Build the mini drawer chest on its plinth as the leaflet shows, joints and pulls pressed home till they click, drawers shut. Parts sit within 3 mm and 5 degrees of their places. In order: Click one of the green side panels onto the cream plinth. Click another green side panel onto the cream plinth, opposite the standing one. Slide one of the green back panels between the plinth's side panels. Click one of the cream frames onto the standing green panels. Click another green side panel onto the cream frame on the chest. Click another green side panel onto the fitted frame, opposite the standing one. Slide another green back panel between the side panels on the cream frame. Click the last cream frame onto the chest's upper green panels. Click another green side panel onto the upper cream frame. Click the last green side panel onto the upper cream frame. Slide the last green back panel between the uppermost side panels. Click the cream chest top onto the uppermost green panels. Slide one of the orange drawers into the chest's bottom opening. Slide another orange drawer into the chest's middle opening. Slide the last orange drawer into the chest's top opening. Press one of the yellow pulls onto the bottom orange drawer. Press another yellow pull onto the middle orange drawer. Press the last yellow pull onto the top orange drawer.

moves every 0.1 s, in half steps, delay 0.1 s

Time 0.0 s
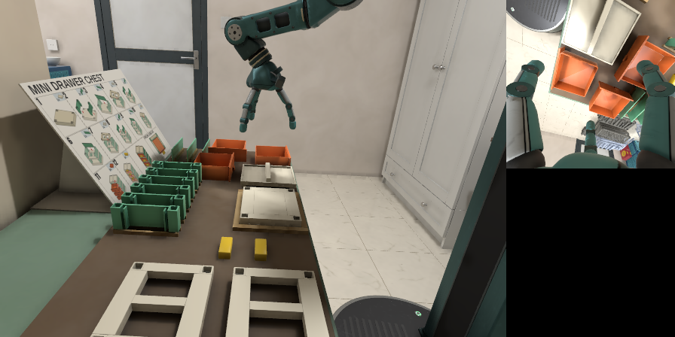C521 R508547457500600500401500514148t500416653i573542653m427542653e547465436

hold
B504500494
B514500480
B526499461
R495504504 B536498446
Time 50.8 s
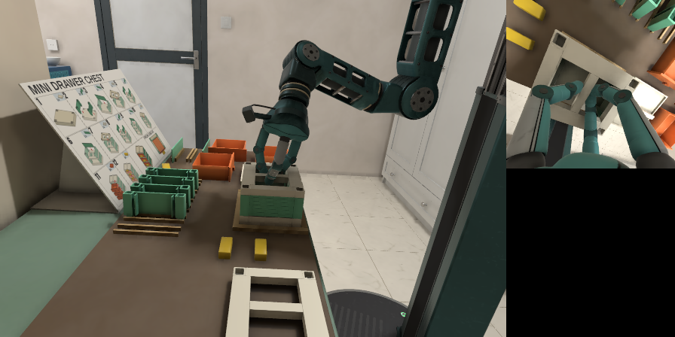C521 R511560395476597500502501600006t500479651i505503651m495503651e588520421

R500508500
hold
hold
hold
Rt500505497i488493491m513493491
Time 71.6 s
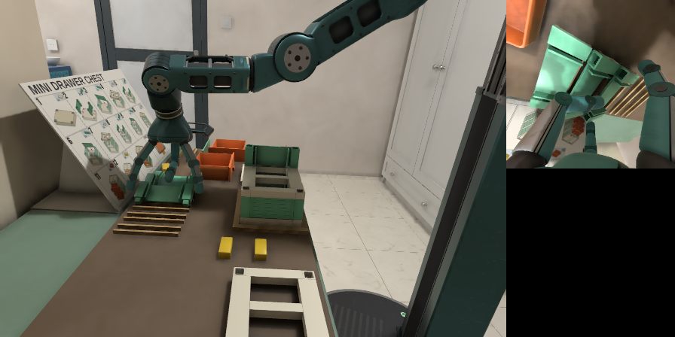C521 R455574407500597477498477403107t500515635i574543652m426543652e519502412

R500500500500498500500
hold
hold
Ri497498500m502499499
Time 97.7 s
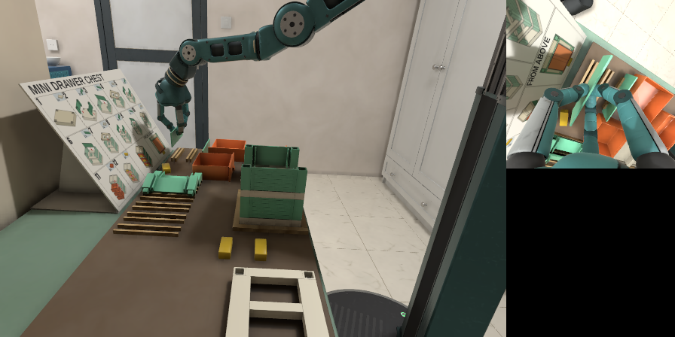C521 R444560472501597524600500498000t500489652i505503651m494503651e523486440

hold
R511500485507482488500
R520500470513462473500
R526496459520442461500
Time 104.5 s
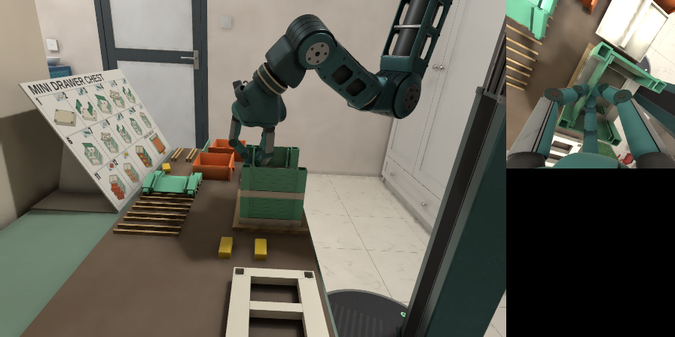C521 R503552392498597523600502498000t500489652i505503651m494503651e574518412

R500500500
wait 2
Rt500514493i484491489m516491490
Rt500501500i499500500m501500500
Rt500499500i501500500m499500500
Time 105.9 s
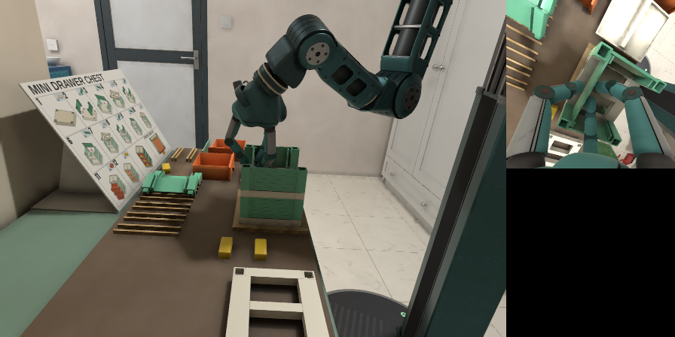C521 R503552392498597523600502498023t500479652i516509652m483510652e574518412

R500460500t500501500
R504442477497504501500
R508442438496510500500
R513454401493516500500
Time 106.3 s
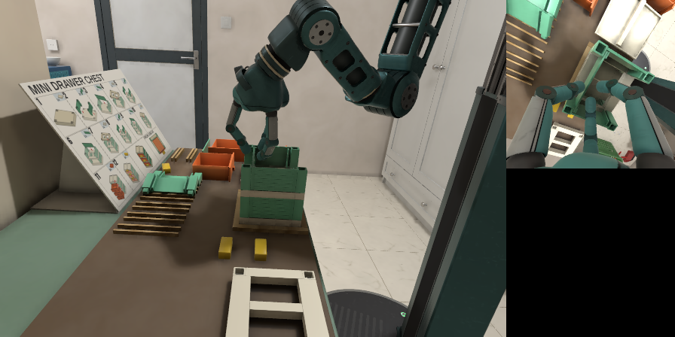C521 R503543389498598522600503495023t500481652i517510652m483510652e571518410

R516470380491522499500
R516484371490526501500
R517496369487526502500
R518514372487526502500
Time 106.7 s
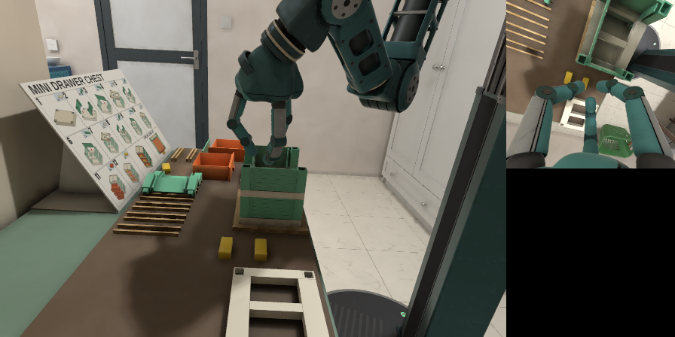C521 R506537363500599516598503479023t500481652i517510652m483510652e564512396

R517536378487528502500
R515560389487528502500
R515582402486526501500
R510594418487522502500
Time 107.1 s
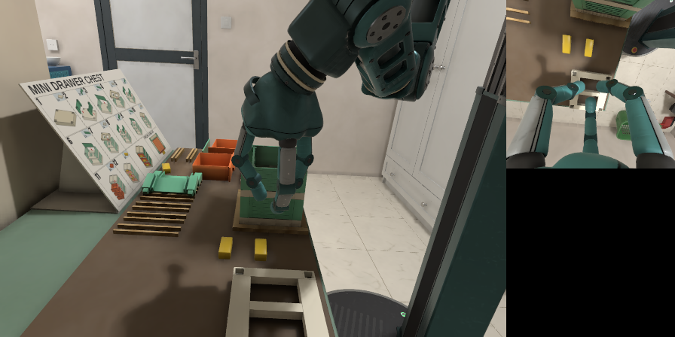C521 R509545341501600508593503462023t500481652i517510652m483510652e561505381

R507596435489518503500
R507584456490512501500
R504568477493508500500
R502544489
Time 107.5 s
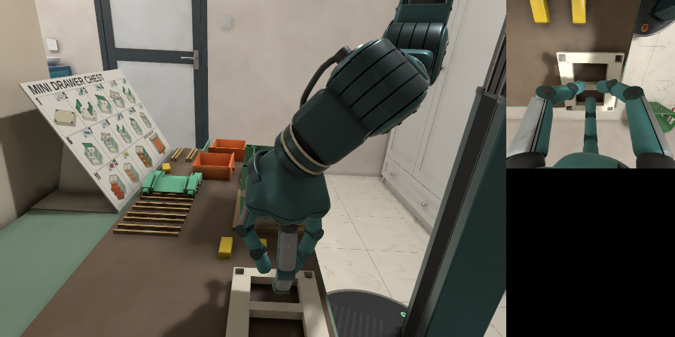C521 R511565325500600501586500449023t500481652i517510652m483510652e560499373

R499520497
hold
hold
hold
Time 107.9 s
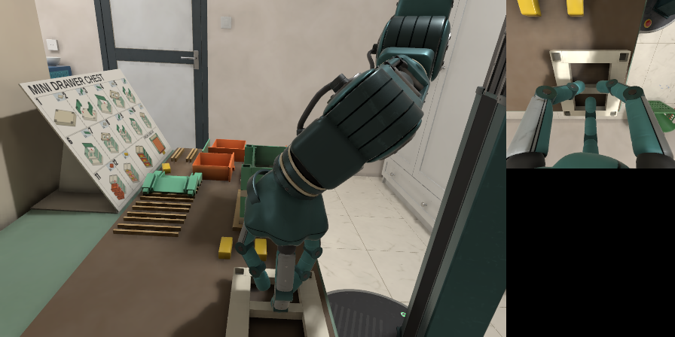C521 R511569325500600500586500449023t500481652i517510652m483510652e559497371

Rt500507500i494496500m493504500
hold
Rm495503500
Rt500502500
hold
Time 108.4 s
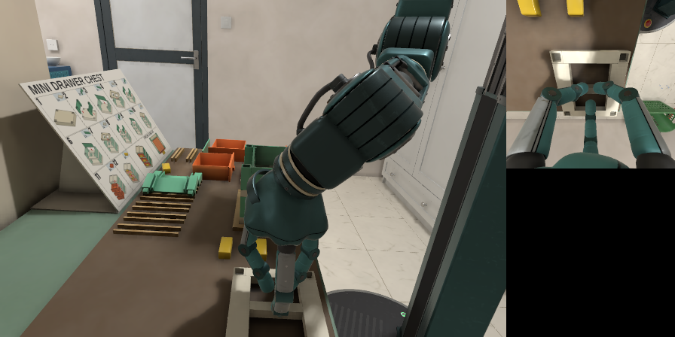C521 R511569325500600500586500449019t500487652i512507652m477513652e559497371

hold
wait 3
R500514500
R500528500
R500530500
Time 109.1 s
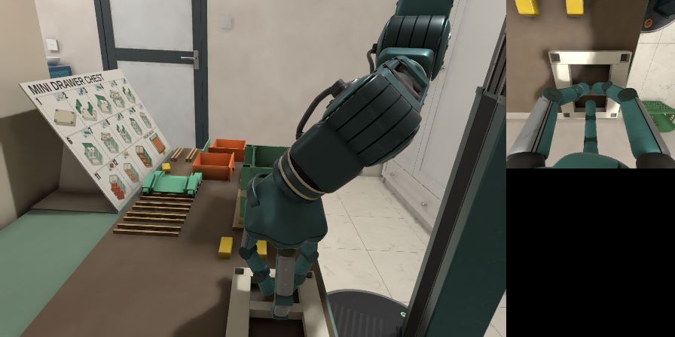C521 R511571325500600500586500449018t500488652i511506652m477513652e559497371

R500524500
R498514499
hold
hold
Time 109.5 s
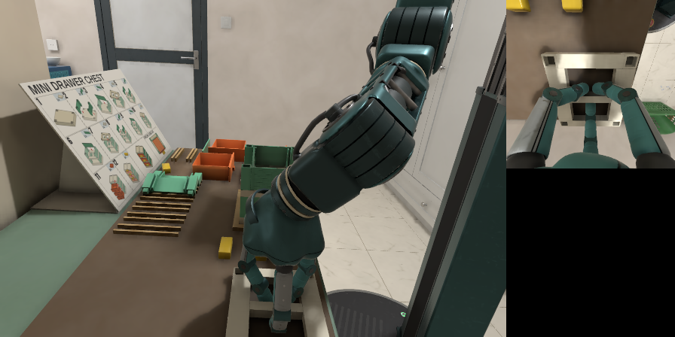C521 R511576324500600500586500449018t500488652i511506652m477513652e557494368

hold
Rt500505500i496498500m504498500
hold
Rt500505500i496498500m504498500
Rt500505500i495497500m501500500
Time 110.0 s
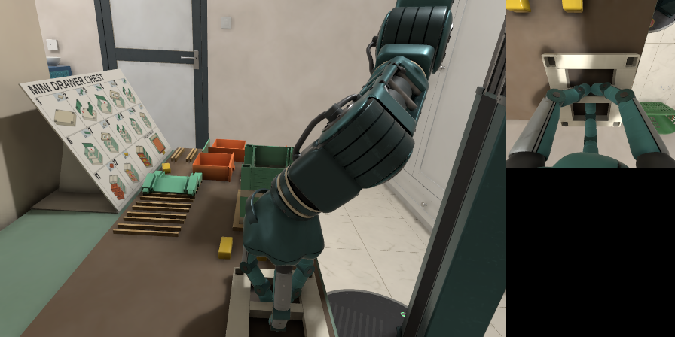C521 R510576325500600500586500449012t500491653i508505653m479512653e557494368

Rt500506497i493496496m507496497
Rt500515490i482489486m519489489
Rt500523483i472484475m530483480
Rt500519487i477487481m525486485
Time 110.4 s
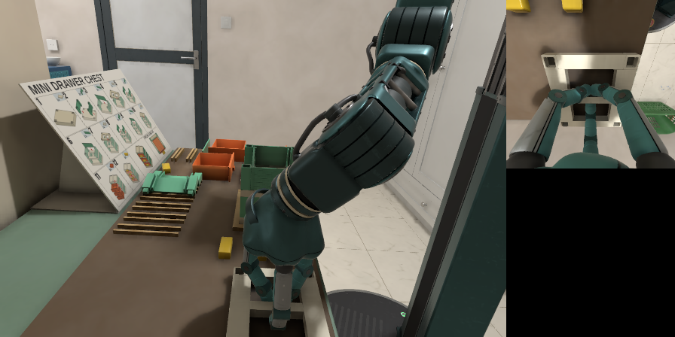C521 R511576325500600500586500449008t500493652i506504652m480511652e557494369

Rt500517490i479488484m522487488
hold
hold
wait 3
R500490500
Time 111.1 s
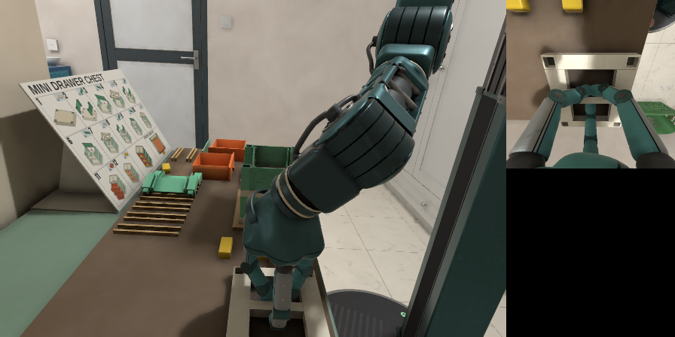C521 R511576325500600500586500449006t500494652i506503651m481511651e557494368

R502476501
R501460505
R501444514
R500430528t500518488i478487482m524486486
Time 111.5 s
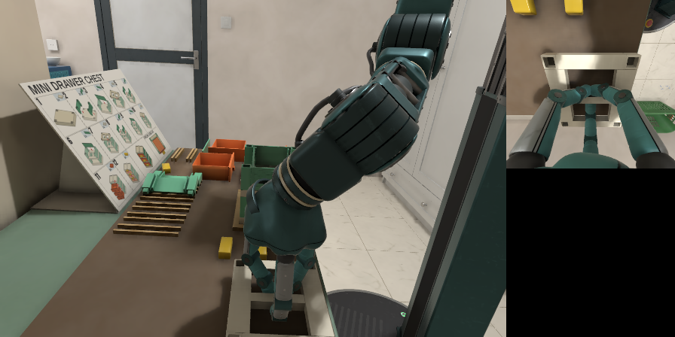C521 R511571325500600500586500449006t500494652i506503651m481511651e559497371

R501420542t500520486i475486479m526485483
R499412557t500523485i473484476m529483481
R499408571t500523483i472484474m530482479
R500416585t500523484
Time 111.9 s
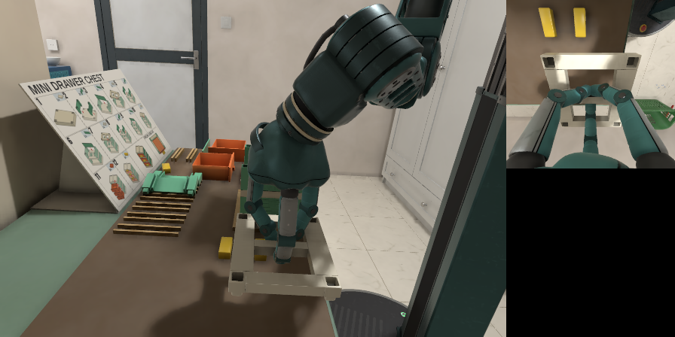C521 R511554333499600499586500449006t500494651i505503651m481511651e562504379

R501430599
R500452613i472484475
R498474621
R499488626
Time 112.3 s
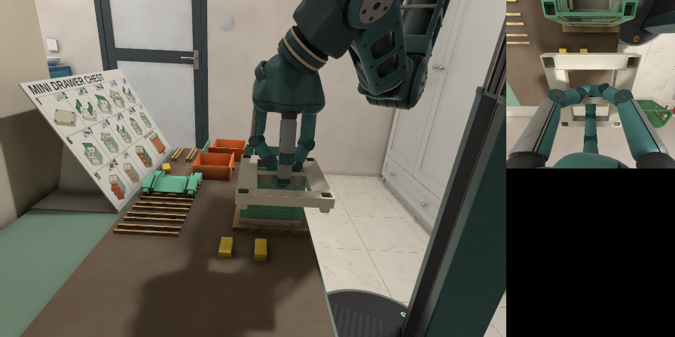C521 R511540353500600499586500449006t500494651i505503651m481511651e564511391

R500496629503502499500
R499500626
R500502620
R499510598
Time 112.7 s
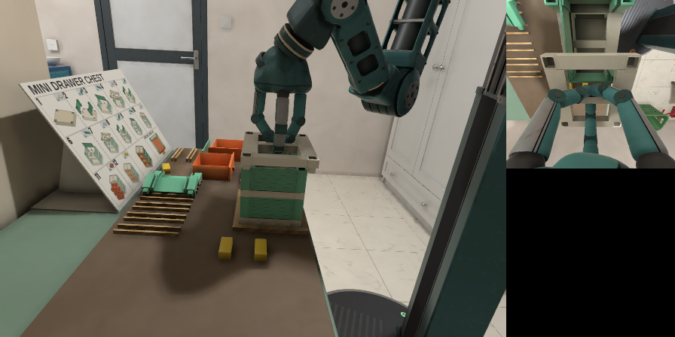C521 R512538379500600499585500448006t500494651i505503651m481511651e569517406

R500524564
R501526531
R499514509t500518489i477487482m524486486
Rt500516490i480488484m522487488
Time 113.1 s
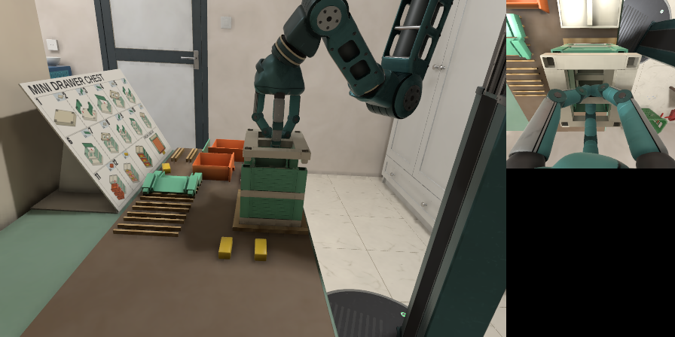C521 R512542395500600500585500448006t500494651i505503651m481511651e575519414

R498500499
hold
hold
hold
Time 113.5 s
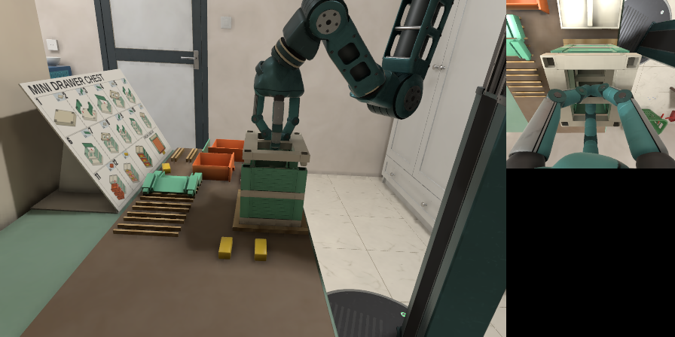C521 R512542395500600500585500448006t500494651i506503651m481511652e576519414

hold
R500506500497500501500
R499514502495500501500
R499516502
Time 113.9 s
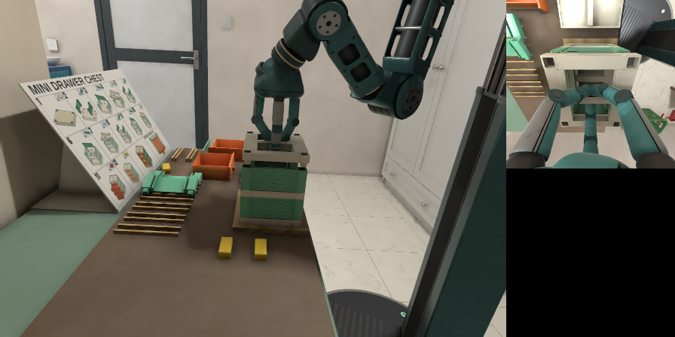C521 R512543394500600499585500448006t500494651i506503651m481511652e576519414

R499516502
R500516500
R500518500
R500520500
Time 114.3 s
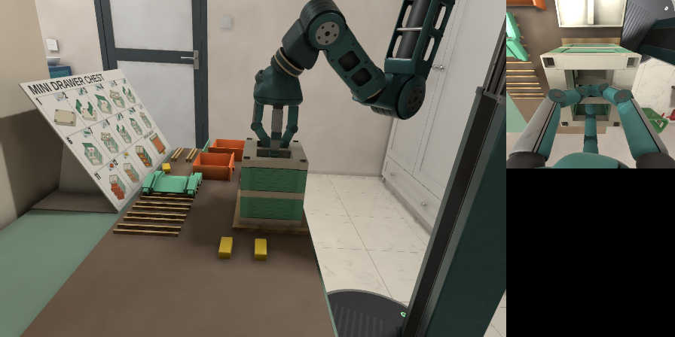C521 R512547395499600498585500448006t500494651i506503651m481511651e578519415

R502522501498500499500t500518489i478487483m524486486
R500522500t500520487i475486480m526485484
Rt500522485i473484477m529483481
R502510501t500523484i472484475m530483480
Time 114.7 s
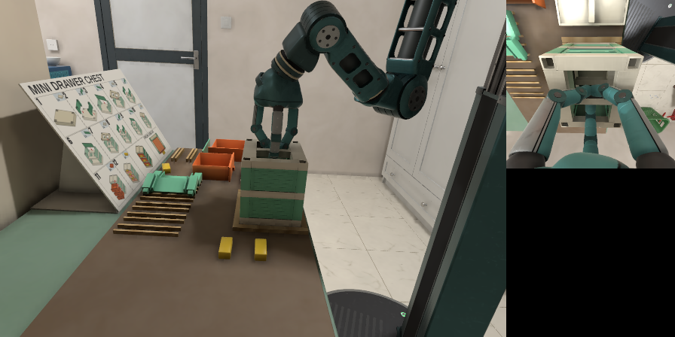C521 R512547395498600496585500448006t500494651i505503651m481511651e579519416

R502502501
R500494500
R502488501
Rt500521486i474485478m527484482
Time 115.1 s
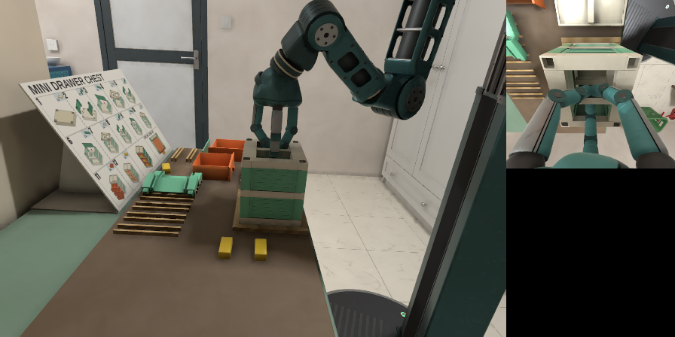C521 R512547395500600497585499448006t500494651i505503651m481511651e578520416

Rt500522485i473484477m529483481
R500496500t500523484i472484475m530483480
hold
hold
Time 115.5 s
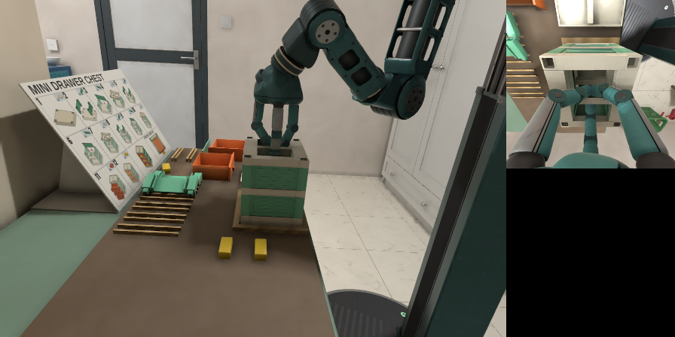C521 R512546395499600497585499448006t500494651i505503651m481511651e578519415

R500504500
R500508500
R502508501
hold
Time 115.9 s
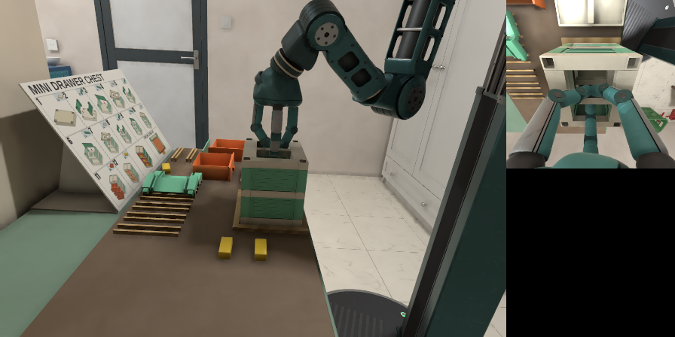C521 R512547395499600497585499448006t500494651i505503651m481511651e578519416

Rt500518489i477487482m524486486
Rt500516490i480488485m522488488
Rt500497501i499499499m503498498
Rt500494501i505503501m492504499
Rm493504498
Rt500496501i507504502m493504499
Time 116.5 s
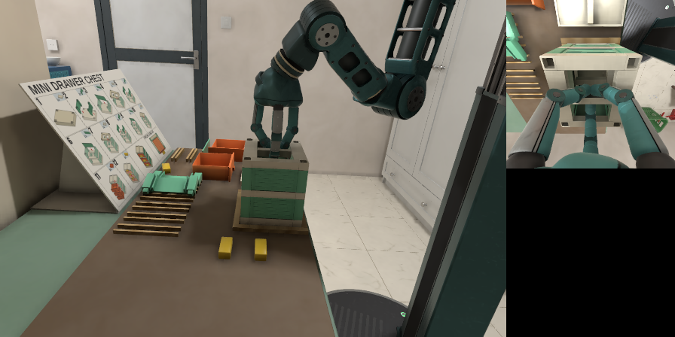C521 R512547395499600497585499448011t500491652i507504651m479512651e578520416

R498500499i506503502m498501501
Rt500499500i501501501m501499502
Rm503498502
R502500501t500501500i497498500
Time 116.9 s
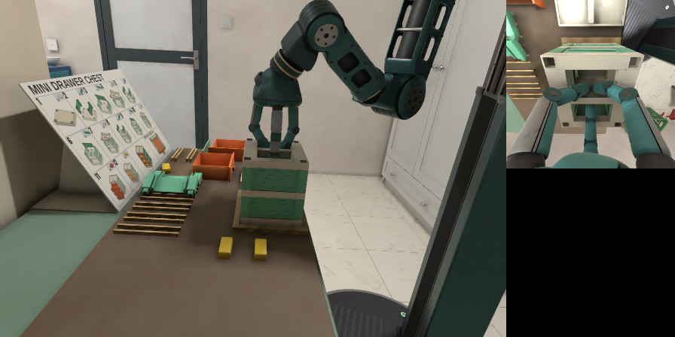C521 R512547395499600497585499448022t500487653i512507653m474515650e578519416

Ri497498499
Ri499499499
hold
hold
R500478500t500491500i508505500m505497501
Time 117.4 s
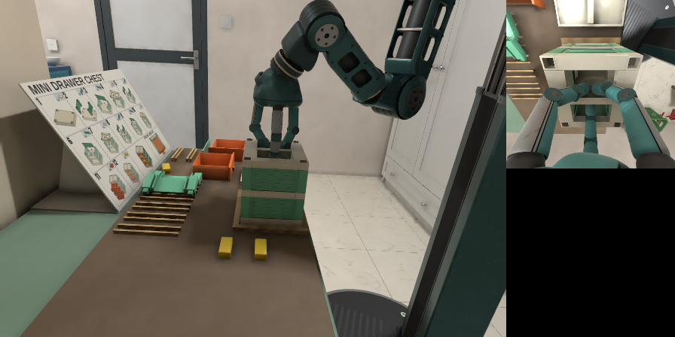C521 R512547395499600497585499448017t500488653i510506652m476514652e578519416

R496456500t500485500i513508501m500500501
R473444503493500500500t500481500i517510500m494503500
R445444508487500499500t500482500i517510500m488507500
R414456513479500500500t500483500i516509500m485508500
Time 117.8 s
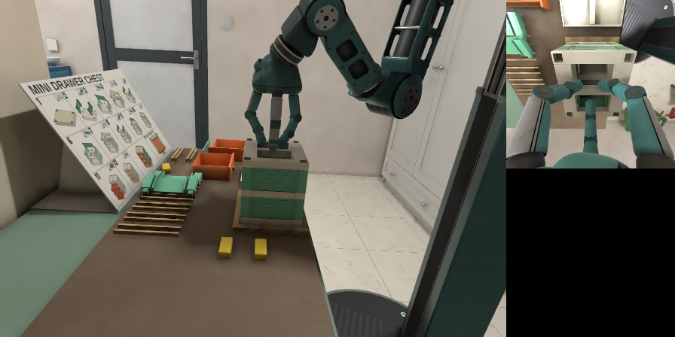C521 R510540395499600495585498448036t500474653i522513653m477514653e574519414

R394472515475500499500t500483500i516509500m485509500
R384488517469500501500t500483500i516509500m484509500
R383502516467498502500t500483500i516509500m484509500
R385520515464500502500t500483500i516509500m484509500
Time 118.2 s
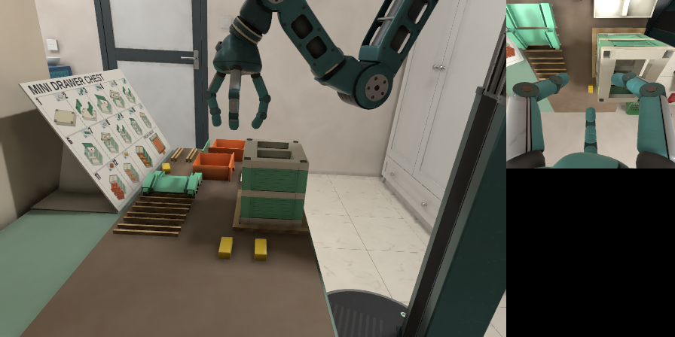C521 R489533398500597478586489449080t500451653i541524653m459524653e556514414

R392536516464500502500t500483500i516509500m484509500
R405556513468500503500t500484499i516509499m484509499
R418570511471500502500t500484499i515509499m485509499
R435574509476502502500t500488500i512507499m489507499
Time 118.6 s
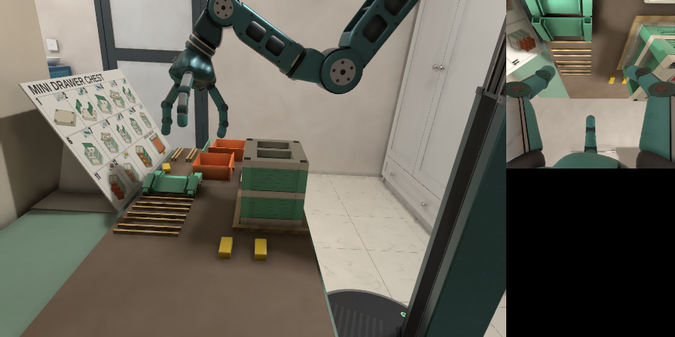C521 R466540401500589454586477455126t500429653i561535653m438536653e543507420

R449572508482502503500
R468564503489502503500t500495500i502501500
R486552501494502503500t500498500
R497532498
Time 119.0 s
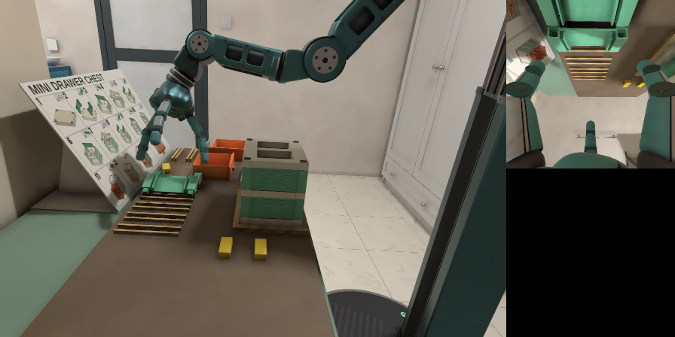C521 R455554402499582442586471458148t500416653i573542652m427542652e537503424

Rt500501500
hold
R503502499
Rt500499499i501501500m503498500
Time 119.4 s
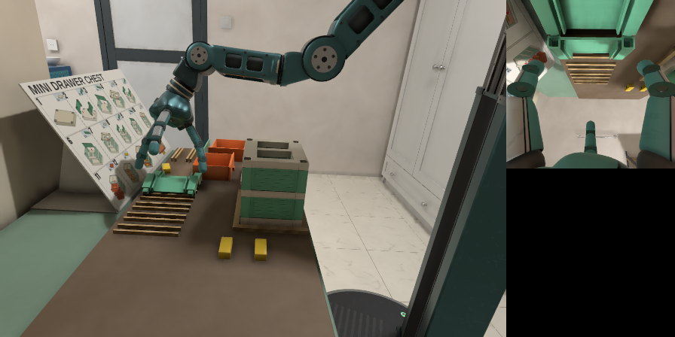C521 R454558402498581441586472458148t500416653i573542652m427542652e537503424

Rm513493504
Rm517490505
Rm517490504
Rm517490502
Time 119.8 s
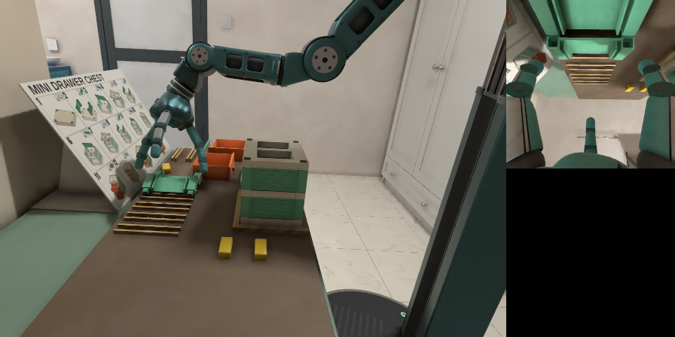C521 R455558402498581441586472458148t500415652i574543652m434538654e537503424

Rm517490501
Rm517490500
Rm517490499
Rm517490497
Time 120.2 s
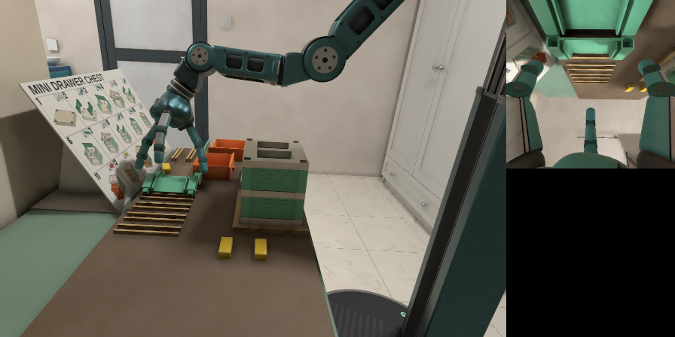C521 R455558402498581441586472458129t500415652i574543652m459524657e537503424

Rm516490496
Rm516491495
Rm516491494
Rt500499500m515491493
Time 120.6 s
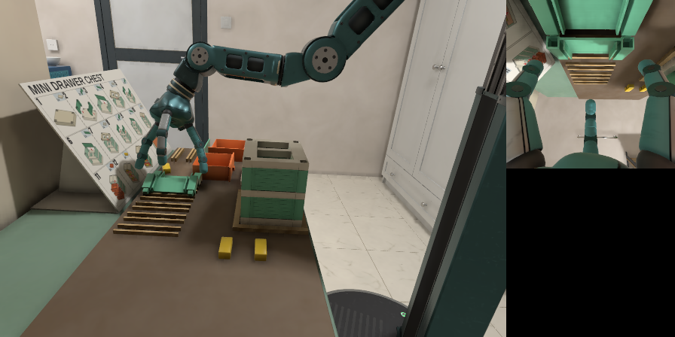C521 R455558402498581441586472458113t500415652i574543652m479512653e537503424

Rt500498500m507496501
Rt500498500m514492491
Rt500498500m514492490
Rt500498500m514492490
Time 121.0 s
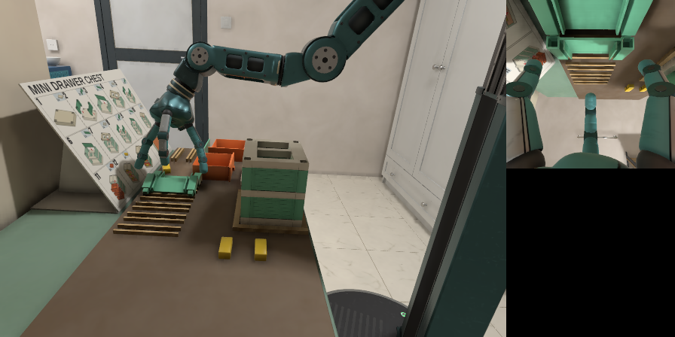C521 R455558402498581441586472458103t500413652i574543652m494503649e537503424

Rm510494490
Rm507496492
Rm504498494
Rt500499499m502499495
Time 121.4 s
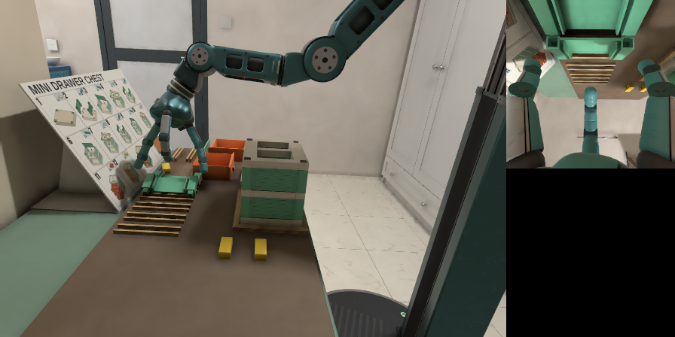C521 R455558402498581441586472458108t500411652i574543652m509495635e537503424

hold
hold
R497504501498500499500
R497512501497500498500
